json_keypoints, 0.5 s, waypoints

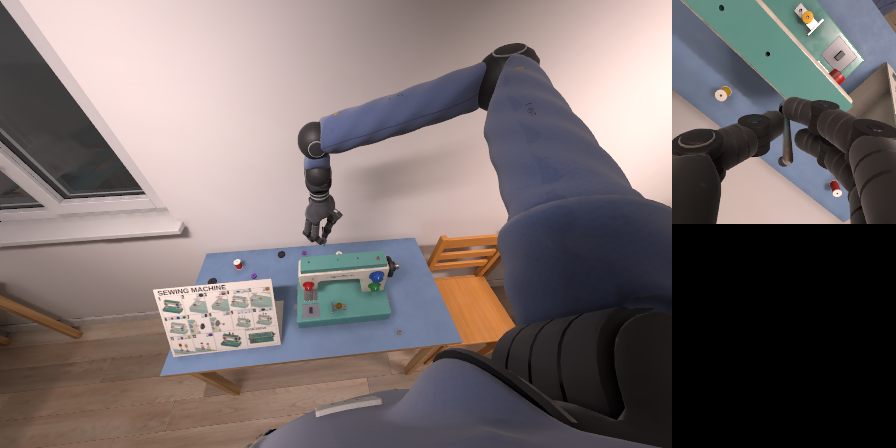R 662 -173 1135, -2 0 -100, -45 90 0, 2, tips 0 -10 176, 15 8 176, -15 21 178. Base. Head -20 45. Camera 134 -33 1745, 66 -24 -71, -34 -94 0
{"arm": {"points": [664.2, -172.7, 1255.0, 667.2, -182.7, 1135.0, 657.5, -163.4, 1135.1], "thumb": [0.0, -9.6, 176.1], "index": [15.2, 8.2, 176.2], "middle": [-15.2, 21.0, 177.9]}, "base": [0.0, 0.0, 0.000], "head": [-0.349, 0.785]}

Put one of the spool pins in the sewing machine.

{"arm": {"points": [622.8, -287.7, 1215.6, 627.0, -297.1, 1095.6, 617.9, -278.7, 1095.6], "thumb": [0.0, -5.1, 174.3], "index": [15.2, 1.5, 173.2], "middle": [-15.2, 20.9, 177.9]}, "base": [0.0, -0.3, 0.000]}
